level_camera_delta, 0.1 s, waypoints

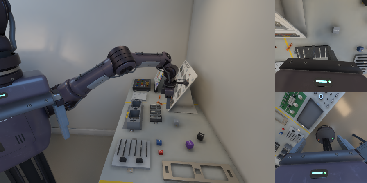R -189 181 167, -1 100 0, -74 -1 -67, 110. L 177 435 721, 0 100 0, -22 0 -98, 40. Base. Camera 536, -1 43 90, 100 2 0

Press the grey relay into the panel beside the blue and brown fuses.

R498500497500500500500 L499498498500499499500
